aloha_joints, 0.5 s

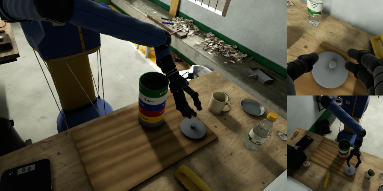R joints 109 -8 -118 85 -59 -35 -109, 934 285 116, 82 9 -56, 27 -93 24, 57, tips 0 -47 177, 15 34 178, -15 32 178. Torso joints 629. Base. Camera 1281 -245 756, -59 42 -69, 55 84 4
[1.906, -0.144, -2.065, 1.491, -1.022, -0.607, -1.899, 0.38, 0.000, -0.047, 0.177, 0.015, 0.034, 0.178, -0.015, 0.032, 0.178, 0.629, 0.000, 0.000, 0.000]

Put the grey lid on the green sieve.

[1.873, -0.154, -2.099, 1.475, -1.004, -0.636, -1.908, 0.23, 0.000, -0.031, 0.176, 0.015, 0.027, 0.177, -0.015, 0.026, 0.177, 0.629, 0.000, 0.000, 0.000]
